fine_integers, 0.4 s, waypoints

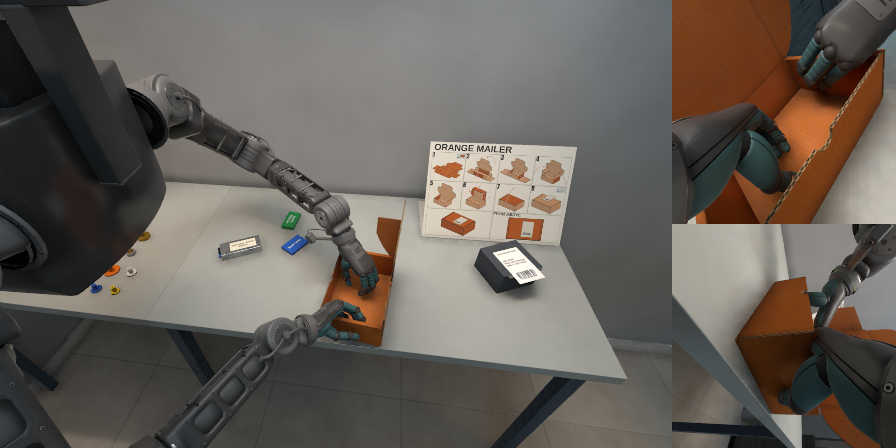R 488 15 882, 74 0 -67, 16 97 18, 2, tips 8 34 123, 21 50 125, 5 53 124, -13 56 122. L 483 159 868, -3 -6 -100, -80 60 -1, 29, tips 16 -24 125, 21 -69 125, 5 -68 125, -12 -69 122. Base. Camera 505 -424 1607, -9 75 -66, 99 10 -2
48849,1459,88179,2784,22952,1220,238,772,3447,12280,2131,5027,12466,478,5344,12426,-1296,5613,12235,48322,15891,86762,13894,-27582,544,2903,1569,-2428,12455,2100,-6854,12518,461,-6807,12496,-1240,-6923,12158,0,0,0

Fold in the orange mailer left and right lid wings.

48866,1849,87764,2698,22835,1175,0,2044,7330,10245,1890,3054,11348,513,4431,11907,-1138,4802,11931,47995,16495,86068,13855,-27529,521,2982,1431,-2561,12457,2104,-6872,12522,456,-7302,12694,-1244,-6954,12163,-19,28,2
